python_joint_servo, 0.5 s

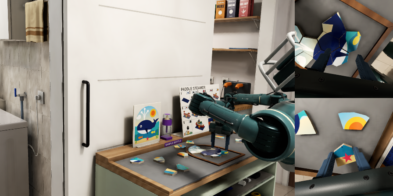R joints 99 48 -107 52 -80 85 -111, 573 -454 56, 1 -1 -100, 91 41 0, 46. L joints 103 -3 -102 82 -76 79 3, 414 -97 58, 1 0 -100, -98 -18 -1, 62. Torso joints 299. Base. Camera -336 1215 520, 69 -71 -15, -71 -70 4
right.servo_j([1.723, 0.834, -1.860, 0.906, -1.396, 1.486, -1.937])
right.gripper.move(0.046)
left.servo_j([1.790, -0.053, -1.788, 1.424, -1.322, 1.383, 0.045])
left.gripper.move(0.062)
torso.move(0.299)
base.move(0.000, 0.000, 0.000)

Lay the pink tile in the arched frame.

right.servo_j([1.868, 0.940, -1.947, 1.535, -1.395, 1.441, -0.712])
right.gripper.move(0.042)
left.servo_j([1.847, 0.375, -1.840, 1.783, -1.358, 1.365, 0.050])
